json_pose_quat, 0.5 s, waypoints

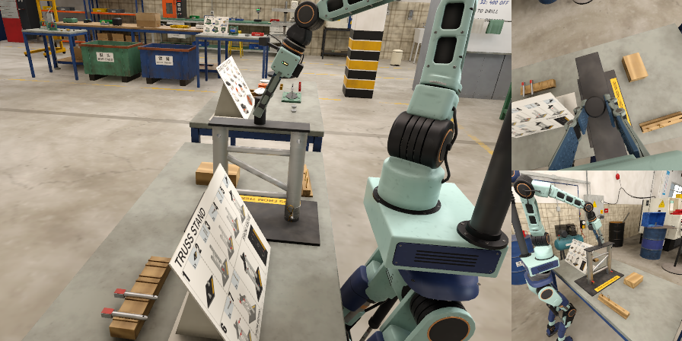R 400 -275 380, 43 -1 -90, -2 -100 0, 34. Base. Camera 322 783 671, 7 -90 -42, -99 -10 4
{"arm": {"position": [0.400, -0.275, 0.380], "rotation": [0.004, 0.975, -0.007, 0.220], "gripper": 0.034}, "base": [0.000, 0.000, 0.000]}

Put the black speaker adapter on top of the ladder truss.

{"arm": {"position": [0.399, -0.275, 0.381], "rotation": [0.001, 0.975, -0.013, 0.222], "gripper": 0.052}}
